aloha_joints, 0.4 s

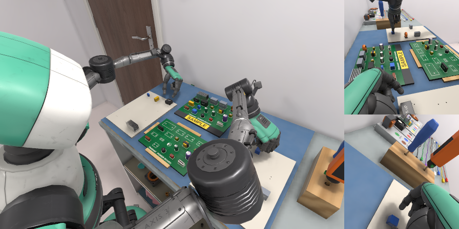R joints 119 3 -112 55 80 -98 119, 669 -81 59, 0 0 -100, 34 -94 0, 21, tips 15 21 124, 15 71 125, 7 44 74, -10 40 66, -21 39 59. L joints 111 56 -103 49 144 -100 -57, 536 371 75, -51 -25 -82, -44 90 0, 25, tips 15 -19 125, 15 -74 126, 7 -44 74, -10 -40 66, -22 -39 59. Torso joints 127. Base. Camera 271 -308 551, 28 71 -64, 89 -44 -10
[1.933, 0.975, -1.793, 0.852, 2.520, -1.747, -1.003, 0.26, 0.015, -0.019, 0.125, 0.015, -0.074, 0.126, 0.007, -0.044, 0.074, -0.010, -0.040, 0.066, -0.022, -0.039, 0.059, 2.074, 0.052, -1.957, 0.963, 1.394, -1.716, 2.071, 0.22, 0.015, 0.021, 0.124, 0.015, 0.071, 0.125, 0.007, 0.044, 0.074, -0.010, 0.040, 0.066, -0.021, 0.039, 0.059, 0.127, 0.000, 0.000, 0.000]

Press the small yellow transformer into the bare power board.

[1.918, 0.927, -1.818, 0.789, 2.516, -1.780, -1.070, 0.26, 0.016, -0.019, 0.125, 0.015, -0.074, 0.126, 0.007, -0.044, 0.074, -0.010, -0.040, 0.065, -0.021, -0.039, 0.059, 2.076, 0.053, -1.956, 0.964, 1.395, -1.717, 2.071, 0.22, 0.015, 0.022, 0.124, 0.015, 0.071, 0.125, 0.007, 0.044, 0.074, -0.010, 0.040, 0.065, -0.021, 0.039, 0.059, 0.126, 0.000, 0.000, 0.000]
